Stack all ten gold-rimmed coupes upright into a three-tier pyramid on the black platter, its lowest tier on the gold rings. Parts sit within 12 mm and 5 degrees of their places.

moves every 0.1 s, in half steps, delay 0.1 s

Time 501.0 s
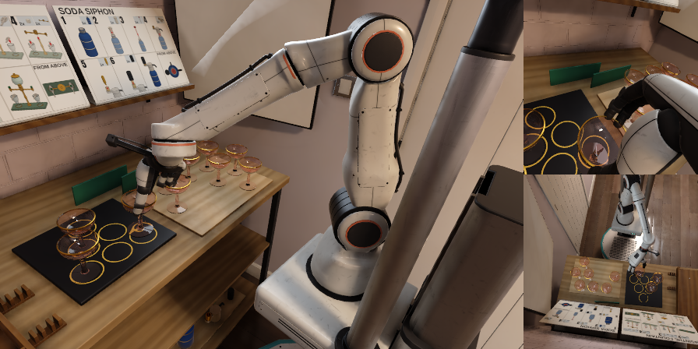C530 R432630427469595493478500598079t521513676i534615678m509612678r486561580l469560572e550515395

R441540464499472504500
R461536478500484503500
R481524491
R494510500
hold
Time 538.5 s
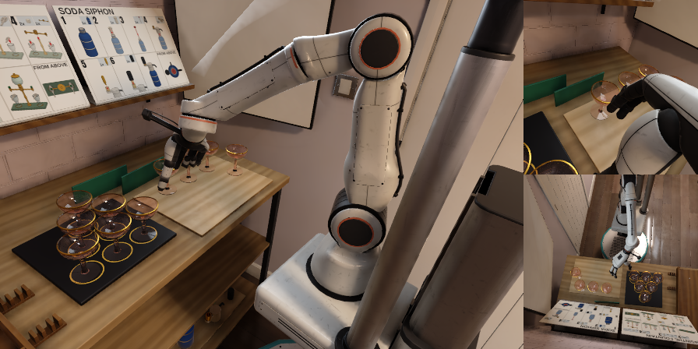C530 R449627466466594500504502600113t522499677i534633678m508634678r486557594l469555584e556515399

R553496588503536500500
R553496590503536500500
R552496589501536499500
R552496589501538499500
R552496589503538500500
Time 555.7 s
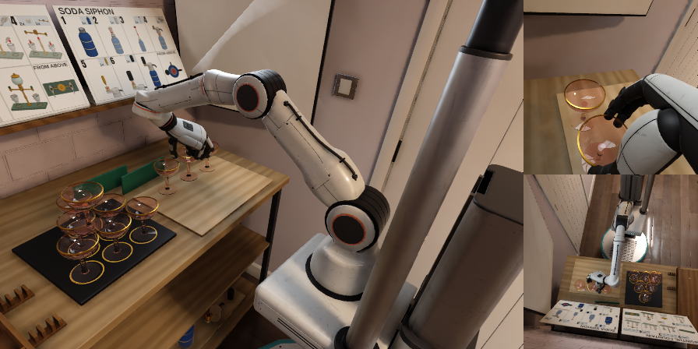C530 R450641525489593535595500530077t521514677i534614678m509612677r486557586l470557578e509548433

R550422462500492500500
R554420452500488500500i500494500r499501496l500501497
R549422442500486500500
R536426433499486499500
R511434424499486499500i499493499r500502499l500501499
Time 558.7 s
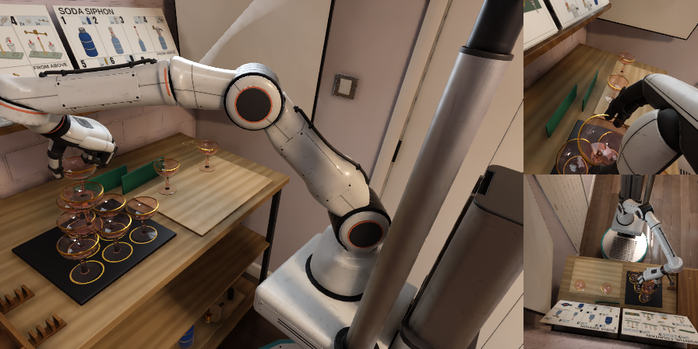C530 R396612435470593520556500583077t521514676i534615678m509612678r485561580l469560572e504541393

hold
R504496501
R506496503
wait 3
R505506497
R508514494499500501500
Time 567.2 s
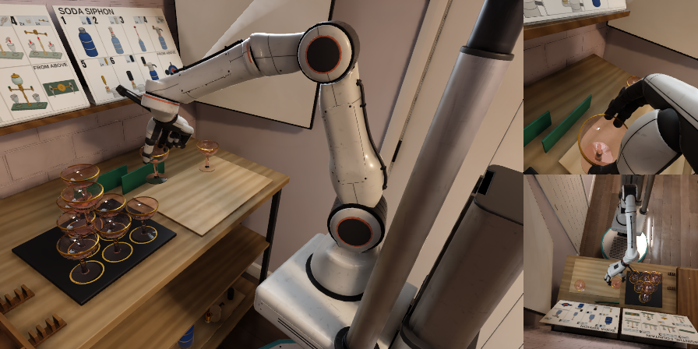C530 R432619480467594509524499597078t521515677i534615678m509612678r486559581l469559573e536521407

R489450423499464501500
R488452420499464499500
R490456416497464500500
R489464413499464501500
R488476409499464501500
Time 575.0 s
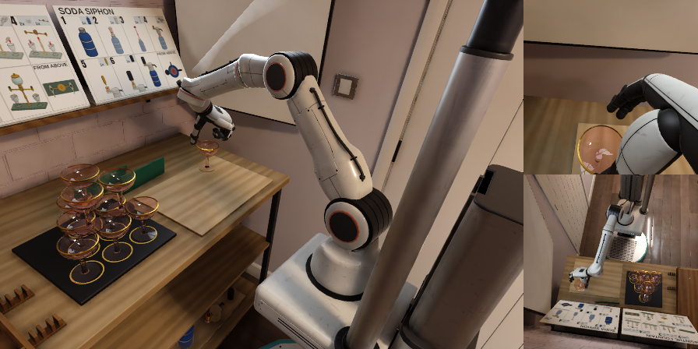C530 R465635550477593529578500562113t521499677i534634678m509633678r486558593l469556585e524540439

R503526497t500505500i500495500m500495500
R503536497t500505500m500495500
R503534497t500505500i500495500m500495500
R503526497t500505500i500495500m500495500
R501516499t500505500i500495500m500495500
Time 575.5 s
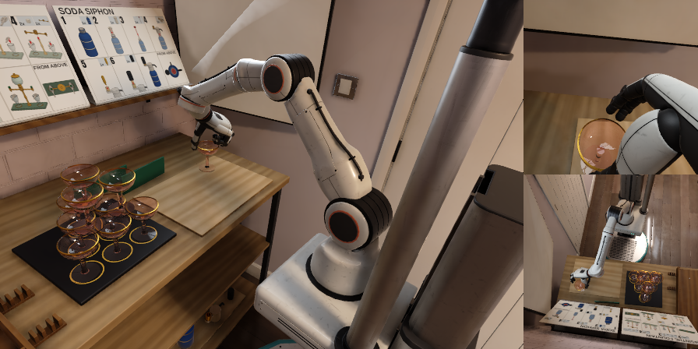C530 R465643550478593528579500562099t521506677i534627678m509626678r486558593l469556585e522542440

Rt500504500i500495500m500495500
R501500499t500504500i500495500m500495500
Rt500504500i500495500m500495500
Rt500504500i500495500m500495500
Rt500504500i500495500m500495500
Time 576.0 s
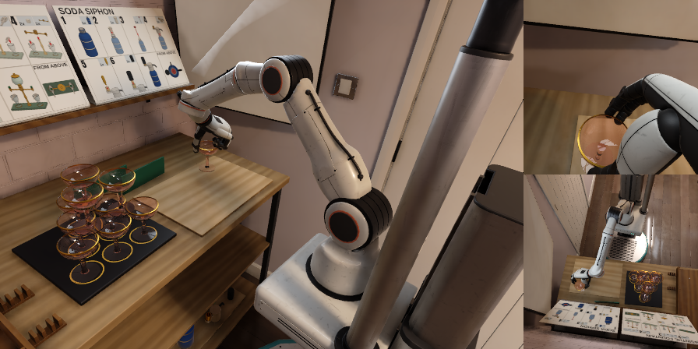C530 R465645550477593528578500562084t521512677i534619678m509618678r486558593l469556585e522543440

Rt500504500i500495500m500495500
Rt500499500i499500500m500495500
Rt500499500m500499500
Rt500506500i500498500m500499499l501500499
Rt501512500i500495500m500497499r499500496l501501496
Rt501515500i500493500m500494499
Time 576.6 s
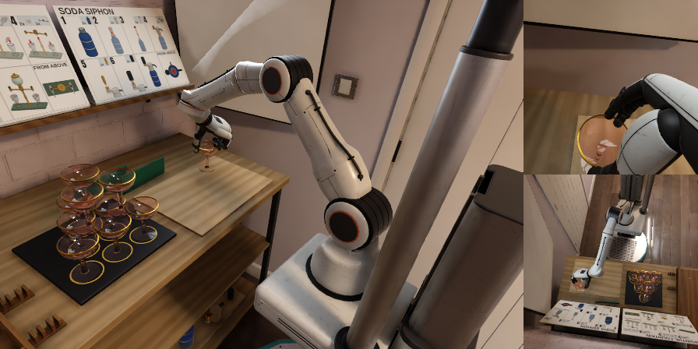C530 R465645550477593528578500562079t521514677i534616678m509613678r486558593l470556584e522543440

Rt501513499r500500496l501501496
Ri499492499m500493499r500500496l501501497
Rr500501496l501501497
Rr500501496l500501497
Rt501513499r500501496l500501497
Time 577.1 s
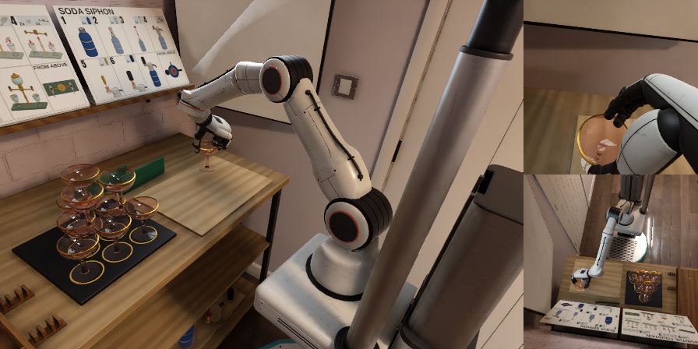C530 R465645550477593528578500562077t521515677i533615678m509612678r486558586l470558578e522543440

R501496499
R501484499r500501496l500501497
R500468494
R490452475500498500500
R479442452500496500500r499502498l500500499
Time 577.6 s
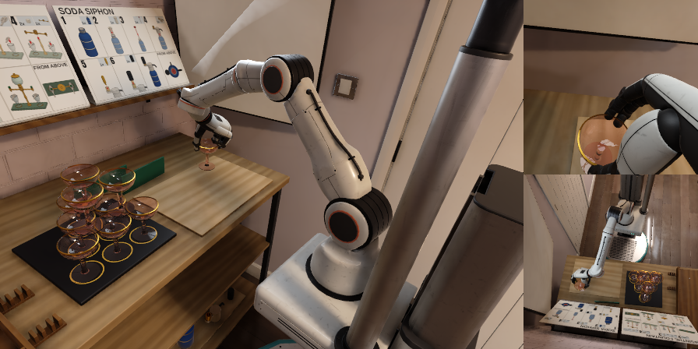C530 R465640549477593529578500562077t521515677i533615678m509612678r486559581l469559573e523540438

R472438432500492500500
R466438421500488500500
R464440414500484500500
R463442413500484500500
R463442413497484500500
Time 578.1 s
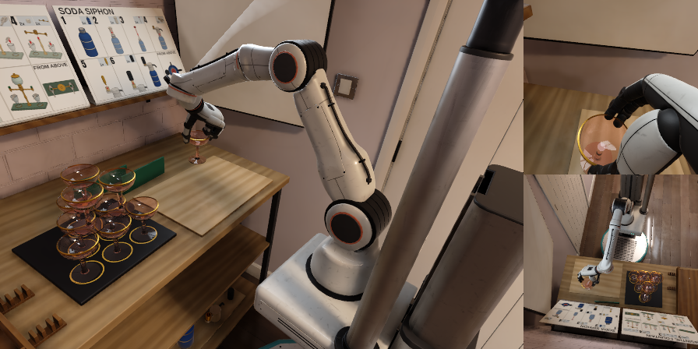C530 R455624529474593527571499570077t521515677i533615678m509612678r486561579l469559572e528529424

R461444414497482500500
R461446412499482499500
R464448411499482499500
R463450413499480501500
R461446412499480501500
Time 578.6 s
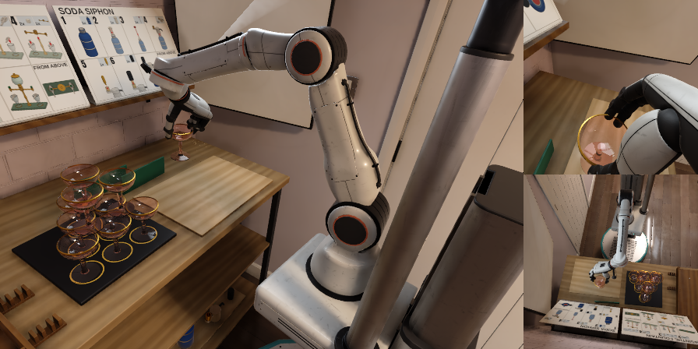C530 R444610505471593522559499581077t521515677i533615678m509612678r486561579l469559572e534522412

R462446410497480500500
R463446413497480500500
R464448414499480501500
R461446412499480501500
R464448414497480500500
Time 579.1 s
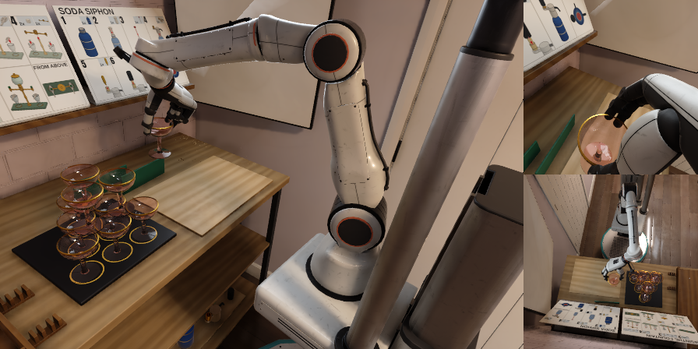C530 R433596481467593517544499590077t521515677i533615678m509612678r486561579l469559572e540519403

R463446413497480500500
R463448413499482501500
R461448412499482501500
R462454410500482500500
R461460409500482500500
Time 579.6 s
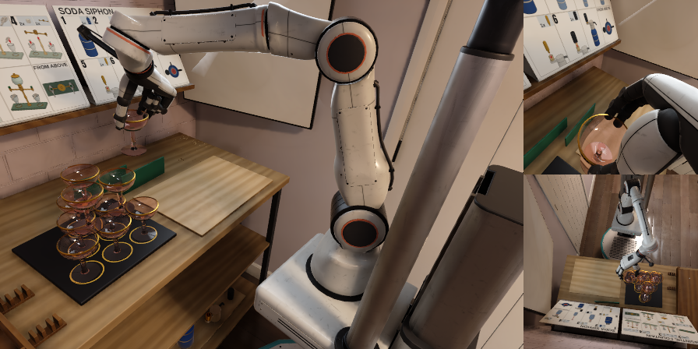C530 R422582456465593511527499596077t521515677i533615678m509612678r486561579l469559572e541518398

R461476406497484500500
R461492406497484500500
R465512416499486501500
R472526432499490501500
R483530456499494501500
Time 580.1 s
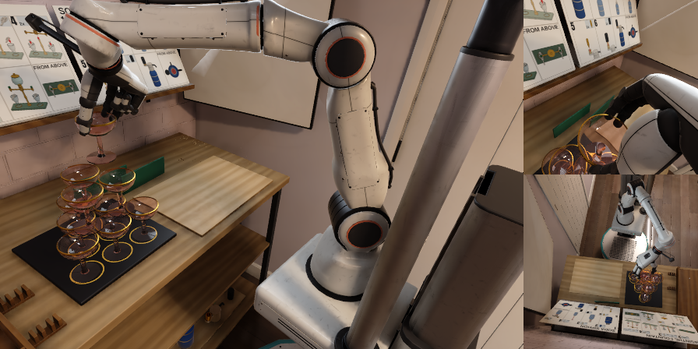C530 R411580431464593506514499599077t521515677i533615678m509612678r486561579l469559572e537519393

R495522479499496501500
R503510494
R503500500
hold
hold
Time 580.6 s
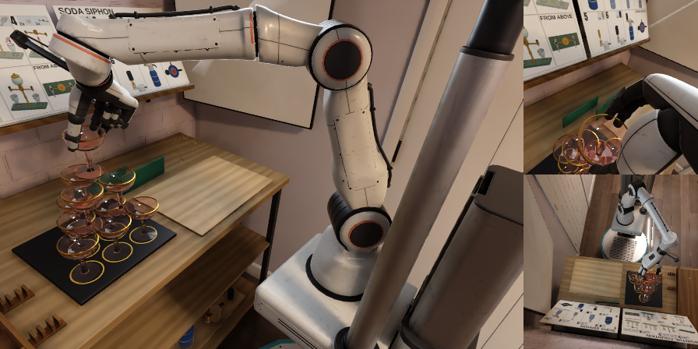C530 R409585427464593505512499599077t521515677i533615678m509612678r486561579l469559572e536519393

hold
hold
R506498503
hold
hold
hold
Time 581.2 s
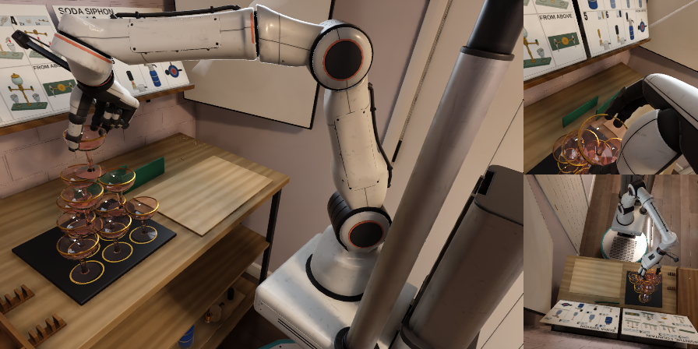C530 R410585427464593505512500599077t521515677i533615678m509612678r486561579l469559572e537519393

R504506501499500499500
R504516501
R503520503499500499500
R504516501500500497500
R506512503t500514499
R504508501499500499500
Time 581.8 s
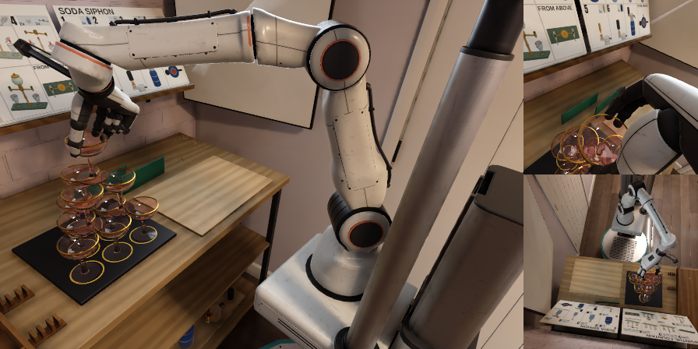C530 R410589427466594504512500599077t521515677i533615678m509612678r486561579l469559572e536520393

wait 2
Rt500510500i500495500m500496499
Rt500503500i500498500m500499500
Rt500499500i500501500m500501500
Rt500499500i500501500m500501500
Rt500498500i500502500m500502500
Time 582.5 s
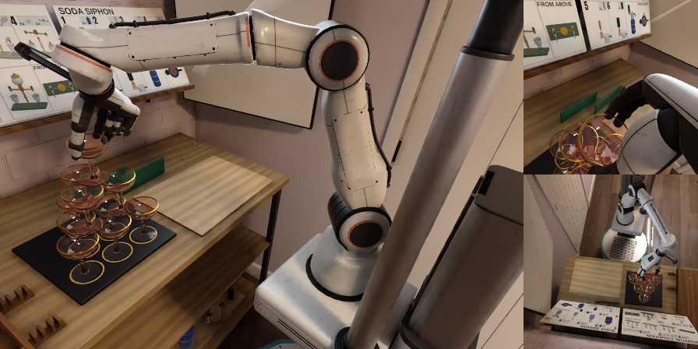C530 R410590427466594503512501599080t521513677i534616678m509613678r486561579l469559572e535520393

Rt500498500i500502500m500502500
Rt500495500i500505500m500507500r500499502l500499502
R504494501t500491500i500510500m500513500r501496504l500500504
R503486500t500487500i500514500m500517500r500498508l501497507
R503474500t501486500i500515500m500516500r500499506l501499504
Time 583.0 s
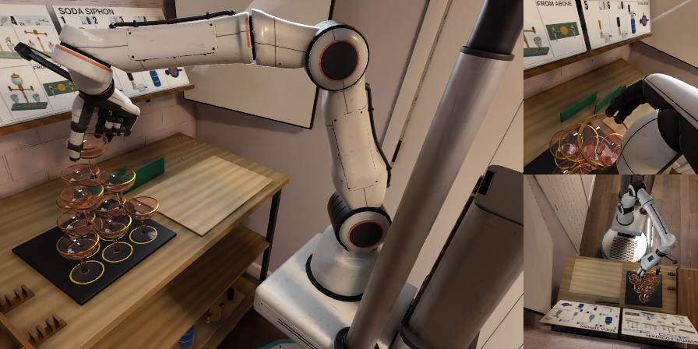C530 R410589427466594503512501599104t521503677i534628678m509628678r486557584l469558577e535520393

R506460500t501492500m500510500r500500504l501498506
R515450498r500500503l501498504
R538452494r500500503l501498504
R563458489r500500503l501500502
R583468483r500500503
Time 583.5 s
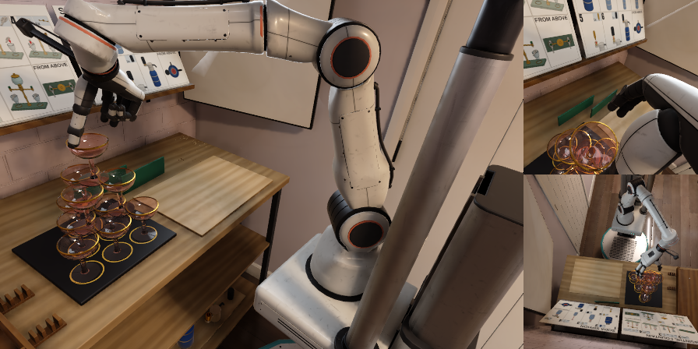C530 R417578426466594503512501599121t522495677i534638678m509638678r486557591l470555584e543517393

R594476479r500500503l500500501
R597486479
R595492480
R587494484
R573496487
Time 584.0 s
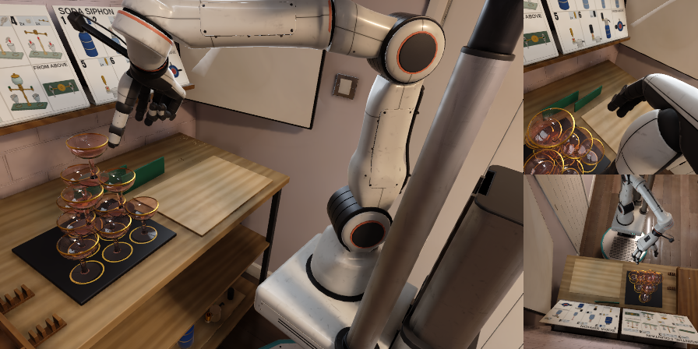C530 R442574420465594504512501599121t522495677i534638678m509638678r486557594l469555585e568514393

R549500490
R529502494
R514500499
hold
R501500501
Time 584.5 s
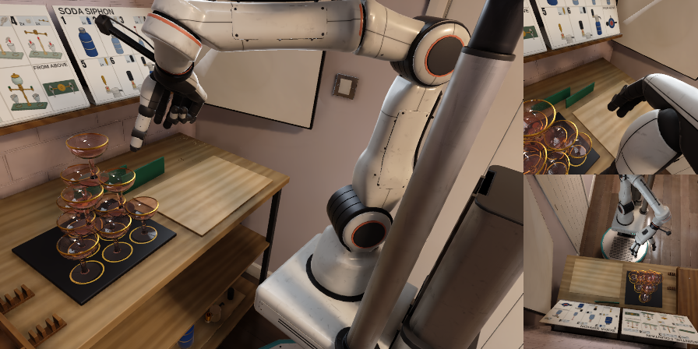C530 R449574419466594503512501599121t522495677i534638678m509638678r486557594l469555585e575514394

hold
hold
hold
hold
hold
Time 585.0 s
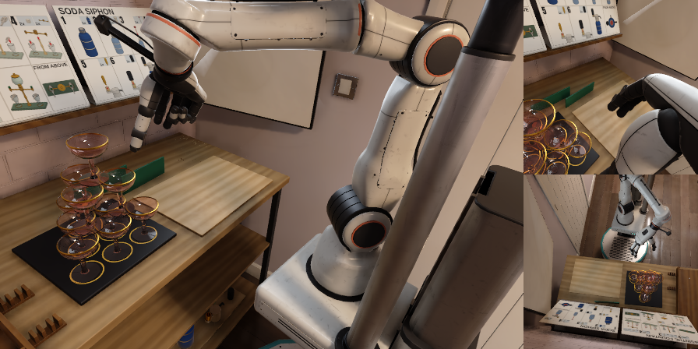C530 R449574419466594503512501599121t522495677i534638678m509638678r486557594l469555585e574514394

hold
hold
hold
hold
hold
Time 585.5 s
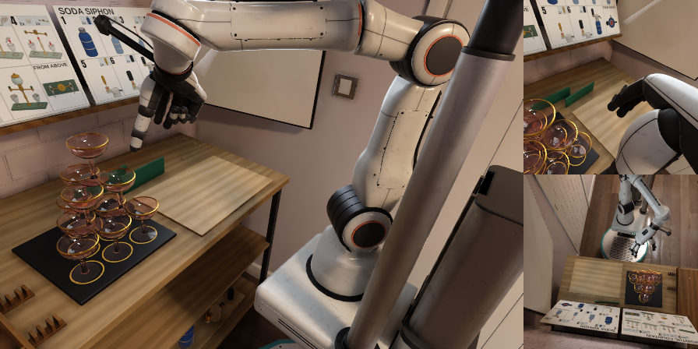C530 R449574419466594503512501599121t522495677i534638678m509638678r486557594l469555585e574514394

done
